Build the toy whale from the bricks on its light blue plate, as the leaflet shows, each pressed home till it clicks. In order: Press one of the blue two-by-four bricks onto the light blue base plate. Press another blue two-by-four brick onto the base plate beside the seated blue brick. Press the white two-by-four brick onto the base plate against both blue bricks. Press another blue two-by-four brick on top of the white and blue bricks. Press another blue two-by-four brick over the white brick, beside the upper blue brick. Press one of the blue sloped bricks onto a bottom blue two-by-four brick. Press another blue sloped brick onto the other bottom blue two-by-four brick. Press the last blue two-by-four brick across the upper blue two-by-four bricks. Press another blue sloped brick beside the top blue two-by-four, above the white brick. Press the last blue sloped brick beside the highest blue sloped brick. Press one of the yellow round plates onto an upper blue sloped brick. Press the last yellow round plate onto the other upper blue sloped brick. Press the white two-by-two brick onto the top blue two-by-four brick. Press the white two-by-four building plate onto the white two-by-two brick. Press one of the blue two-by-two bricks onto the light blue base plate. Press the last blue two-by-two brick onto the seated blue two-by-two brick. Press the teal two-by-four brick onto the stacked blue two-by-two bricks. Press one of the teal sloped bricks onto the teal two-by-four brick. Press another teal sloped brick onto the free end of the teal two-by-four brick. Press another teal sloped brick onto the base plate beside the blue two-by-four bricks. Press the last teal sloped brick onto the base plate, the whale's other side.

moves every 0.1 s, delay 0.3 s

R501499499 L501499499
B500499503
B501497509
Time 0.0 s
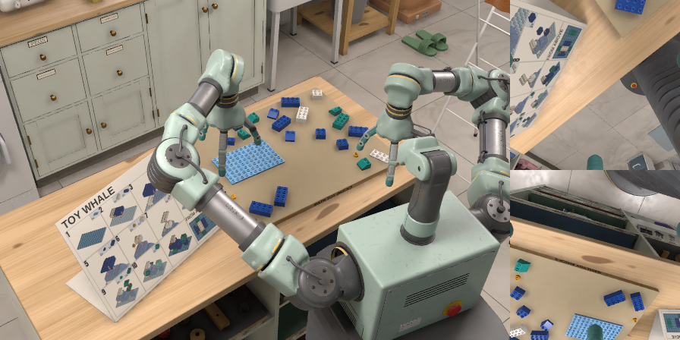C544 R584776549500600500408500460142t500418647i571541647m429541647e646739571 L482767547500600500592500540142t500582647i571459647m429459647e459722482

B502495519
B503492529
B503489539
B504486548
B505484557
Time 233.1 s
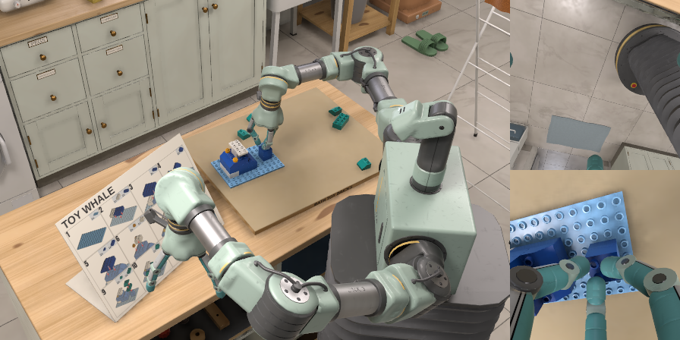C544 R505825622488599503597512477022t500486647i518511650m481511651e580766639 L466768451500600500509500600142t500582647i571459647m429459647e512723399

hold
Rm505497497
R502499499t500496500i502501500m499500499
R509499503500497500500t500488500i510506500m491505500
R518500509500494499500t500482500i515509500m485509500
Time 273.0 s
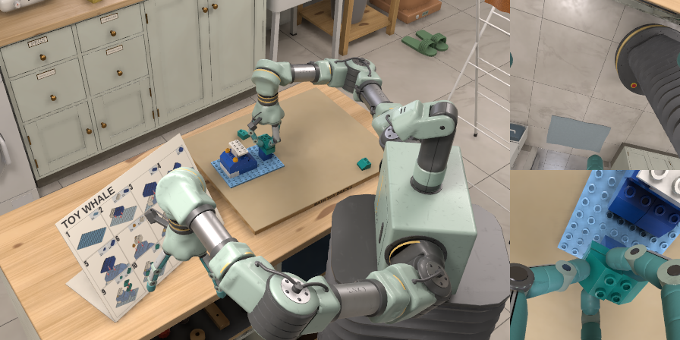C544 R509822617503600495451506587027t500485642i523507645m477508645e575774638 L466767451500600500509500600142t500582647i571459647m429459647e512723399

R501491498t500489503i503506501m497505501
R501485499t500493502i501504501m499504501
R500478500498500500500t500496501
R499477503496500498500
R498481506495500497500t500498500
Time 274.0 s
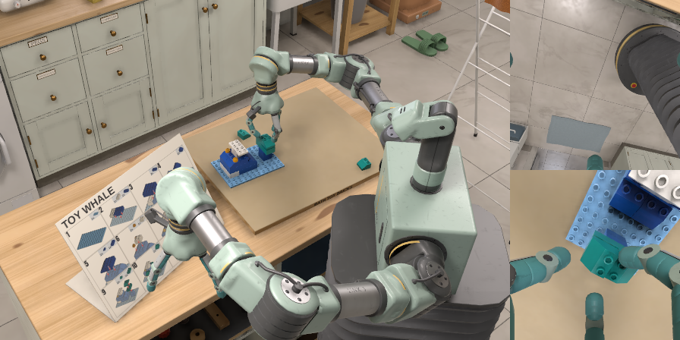C544 R509813619506599489452512587049t500467646i528516646m472516646e573771638 L466767451500600500509500600142t500582647i571459647m429459647e512723399

R501500499t500511500i490495500m510495500
R501501499500499500500i490495500m510494500
R501502499t500511500i489494500m511494500
Rt500508501
R501501498501499500500t500507498i491495496m510495496
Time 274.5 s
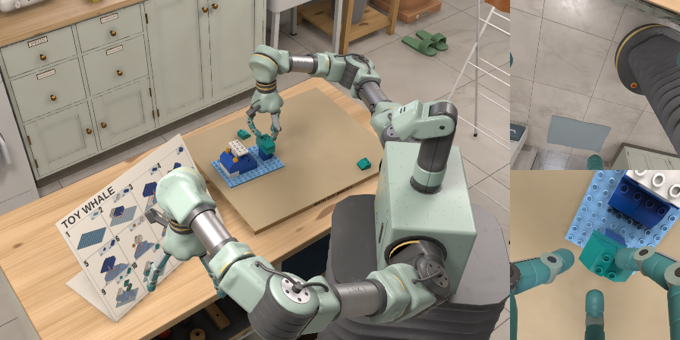C544 R509813619506599489451512586030t500477646i520511647m480511647e573771638 L466767451500600500509500600142t500582647i571459647m429459647e512723399

R501501498t500502500i497498500m503499500
R502501498t500505498i494497497m506497497
R502501499500499500500t500514493i483490490m516490490
R502501499t500500501i499500500m500499500
R501501499t500506497i491495495m509495495
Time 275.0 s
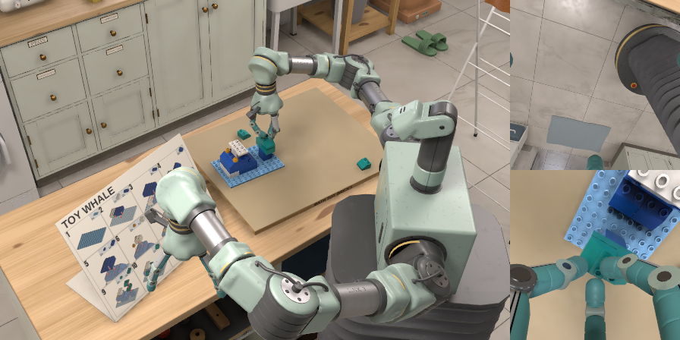C544 R509814618506599490450512586008t500486645i510506644m490506644e573772638 L466767451500600500509500600142t500582647i571459647m429459647e512723399

R501501499500499499500t500496503i506504504m494504504
R501502499t500502499i497499499m503499499
R501503499t500495502i505504503m495504503
R501504499t500497502
R501505498i505503503
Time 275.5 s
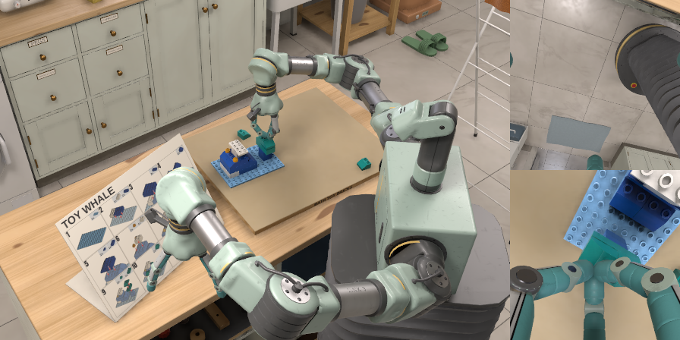C544 R509816619507599490449513585003t500489645i508504644m492504644e572772638 L466767451500600500509500600142t500582647i571459647m429459647e512723399

R502510498m496502502
R502515499i505502503m495502503
R502518499500500500500m495502503
R501520499i507504504m494504505
R501520498i509505505m492505506
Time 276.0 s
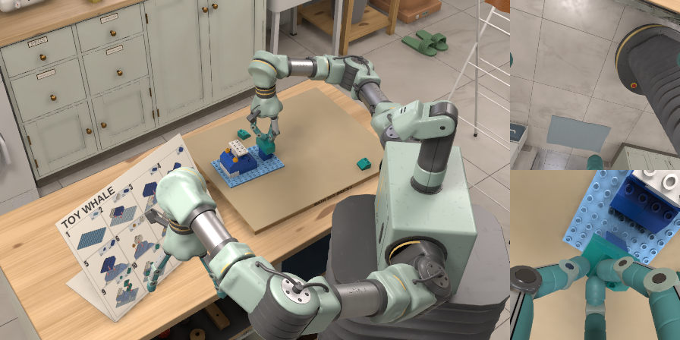C544 R509817619506599490449512585006t500486647i508504644m492504643e573773638 L467767450500600500509500600142t500582647i571459647m429459647e512723399

R500517498i510507506m490507508
R501511498i513508508m488510509
R501504499i515509509m486512510
R501497500i517510510m484514511
R501491500i518510509m483514510
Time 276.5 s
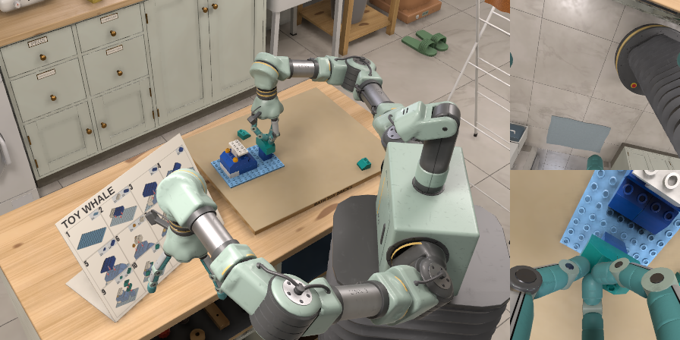C544 R509818618505599490449511585002t500486647i505503642m494501642e573773638 L466768450500600500509500600142t500582647i571459647m429459647e512723399

R501487501i518509508m483514508
R502485500i515507505
R502487500i498499499m499502500
Ri491495496m508494496
Ri489494496m510492495
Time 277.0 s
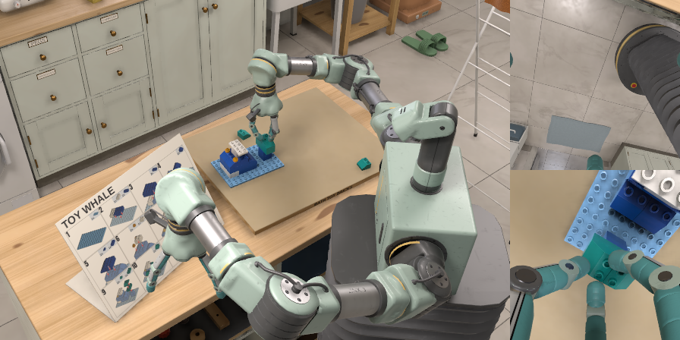C544 R508814618507599490449512585029t500486647i523513651m478515652e572771638 L466768451500600500509500600142t500582647i571459647m429459647e512723399

Ri493496497
hold
Rm502499499
R501498499
R498499503500504500500
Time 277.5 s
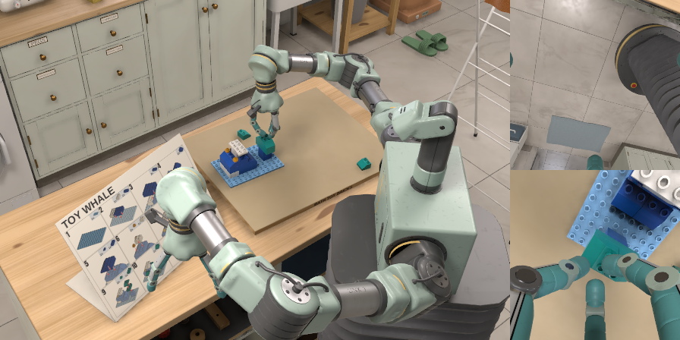C544 R509812619507599490449512585013t500486647i513507647m487508647e572771638 L466767451500600500509500600142t500582647i571459647m429459647e512723399

R492501511499512500500
R484504521498524499500
R478506529497536499500
R475507533496544499500
R476507533496548500500
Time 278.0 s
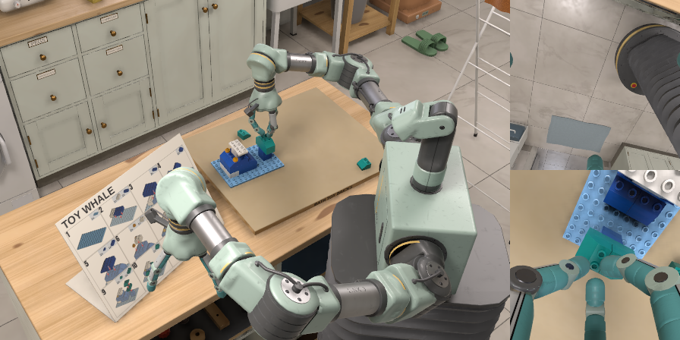C544 R506813622506599488460513591013t500486647i512507647m488507647e571771637 L466767451500600500509500600142t500582647i571459647m429459647e512723399

R478508531496549501500
R479509529496550502500
R480515527496550503500e491520495
R481522526496549503500e493527493
R484529521497542503500e495526494
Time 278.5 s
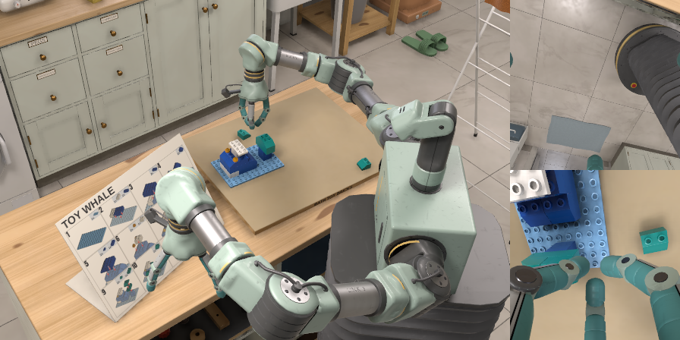C544 R494818638493598480536521591012t500486647i512507647m488507647e566775636 L466767451500600500509500600142t500582647i571459647m429459647e512723399

R489529516498530502500e496522494
R494522508500517501500
R498511503
R500502499501503501500
R501498499
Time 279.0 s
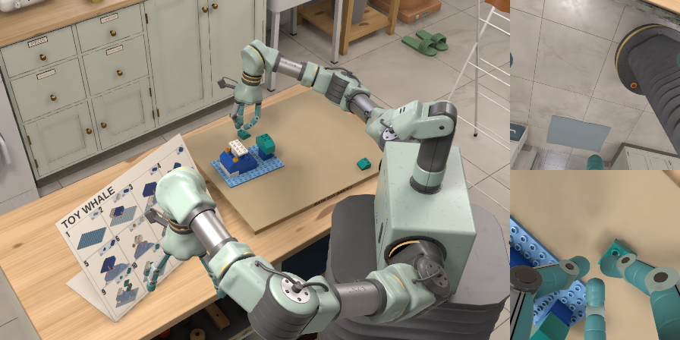C544 R487829646481597482574526562012t500486647i512507647m488507647e565785633 L466767451500600500509500600142t500582647i571459647m429459647e513723399

hold
hold
Rt500487499i508505499m492504499
Rt500482502
Rt500473505i508505499m491505500
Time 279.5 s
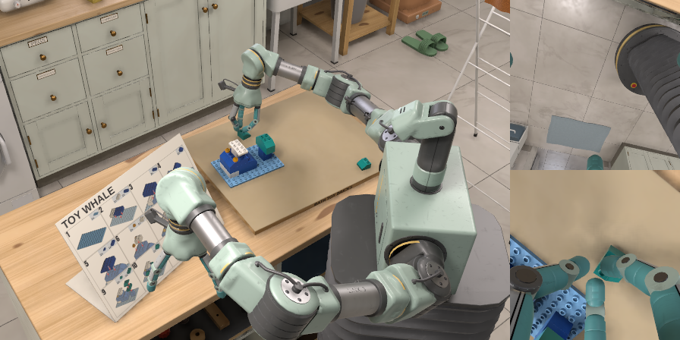C544 R487830646480597484575526561013t500485647i512507647m488507646e565786633 L466767451500600500509500600142t500582647i571459647m429459647e513723399

Rt500473503i511506501m489506501
Rt500473500i512507501m488507501
Rt500472497
Rt500473495i505503500
Rt500473492
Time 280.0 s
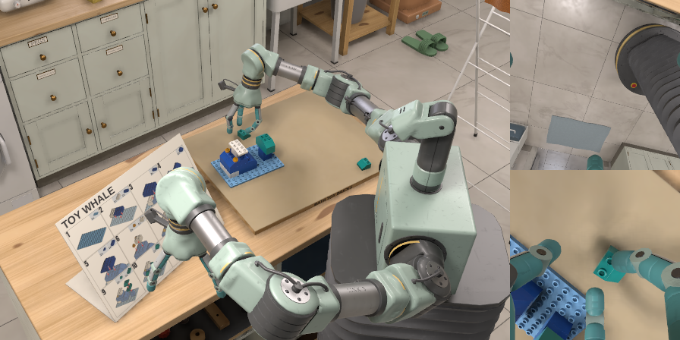C544 R487830646480597484575526561058t500449650i526515647m474515647e565786633 L466767451500600500509500600142t500582647i571459647m429459647e512723399

Rt500474490
Rt500479490
Rt500485493
Rt500490495
Rt500492496
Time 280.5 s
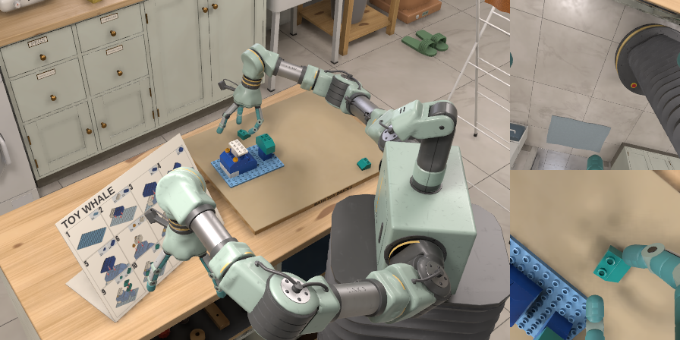C544 R487830646480597484575526561095t500405637i531518647m469518647e565786633 L466767451500600500509500600142t500582647i571459647m429459647e513723399

R501500498t500492495
R501506498500499500500t500492495
R501512498500498500500t500492494
R501516499t500492493
R501514499t500494494
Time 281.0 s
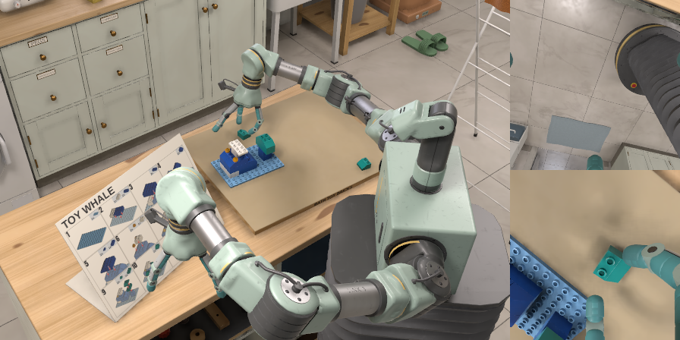C544 R487831646480597484575526561105t500390629i531518647m469518647e565786633 L466767451500600500509500600142t500582647i571459647m429459647e513723399

R501509499
Rt500499499
hold
hold
hold
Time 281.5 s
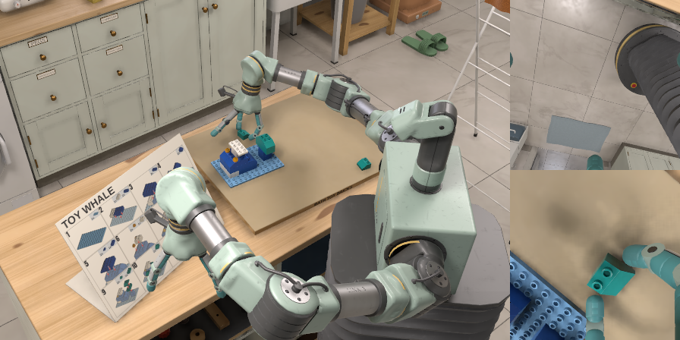C544 R487836646480597483574526562110t500383623i531518647m469518647e565789633 L466767451500600500509500600142t500582647i571459647m429459647e513723399

Rt500501500
Ri492495502m508495502
Rt500499499
Rt500495495i491495501m509495501
Ri488493499m512493499
Rt500499499i490494498m511494498
Ri487493497m514493497
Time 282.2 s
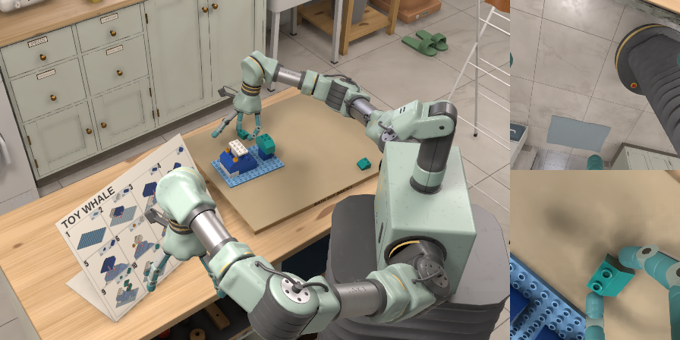C544 R487836646480597483574526562100t500384624i525514649m475514649e565789633 L466767451500600500509500600142t500582647i571459647m429459647e513723399

Ri485495496m514495496
Ri485497496m513497496
Rt500501501
Rm513499496
hold
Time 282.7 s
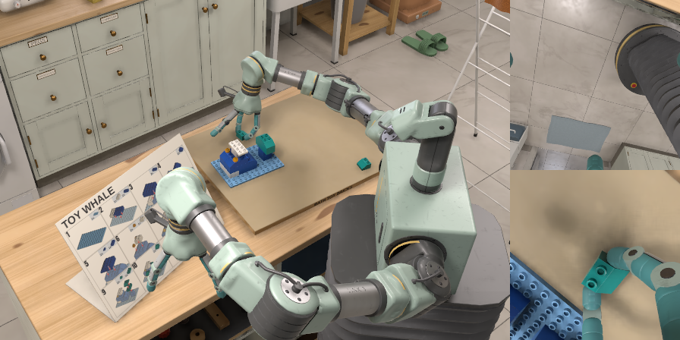C544 R487836646480597483574526562093t500382622i521508649m478508650e565789633 L466767451500600500509500600142t500582647i571459647m429459647e513723399

hold
R501489496
R499481492500498500500
R497473484500486500500
R494473476500473500500
R493476472500462500500
R492481472500457500500
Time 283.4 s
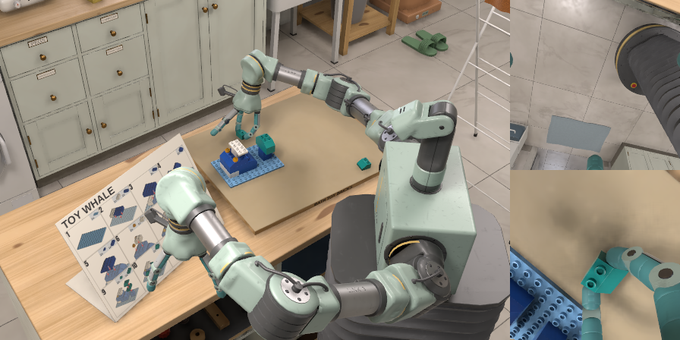C544 R486832644481597482572526565092t500383623i521508650m478508650e564786633 L466767451500600500509500600142t500582647i571459647m429459647e513723399

R493485473500455500500
R493488474500455500500
R493491474500455500500
R493495473500456500500
R493504472500456500500
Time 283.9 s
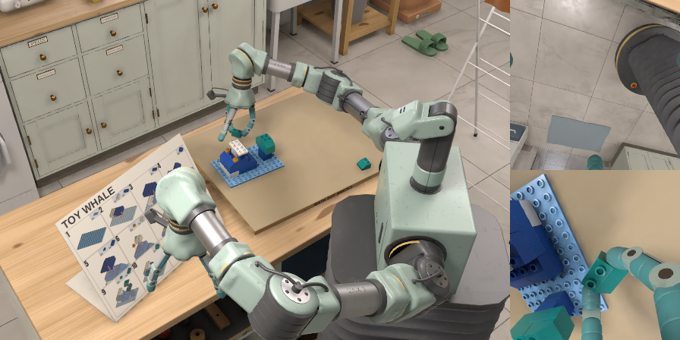C544 R483824632495597475519526595092t500383623i521508650m478508650e554779631 L466767451500600500509500600142t500582647i571459647m429459647e512723399

R494512473500458500500e474492486
R495519478500466500500
R497519486500477500500
R500514493500488500500
hold
